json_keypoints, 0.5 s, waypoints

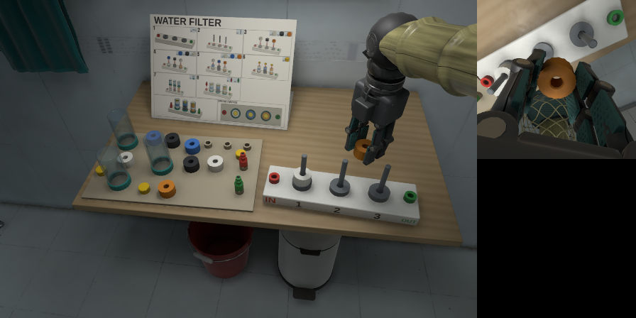R 749 -337 186, 0 2 -100, -58 -82 -1, 38. Base. Camera 159 -322 722, 63 29 -72, 36 -93 -6
{"arm": {"points": [749.3, -338.9, 305.8, 765.3, -313.4, 186.2, 732.1, -360.4, 185.6]}, "base": [0.0, 0.0, 0.000]}

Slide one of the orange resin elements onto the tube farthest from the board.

{"arm": {"points": [762.3, -392.0, 285.4, 776.0, -367.6, 165.4, 746.3, -415.0, 165.4]}, "base": [0.1, 0.0, 0.000]}
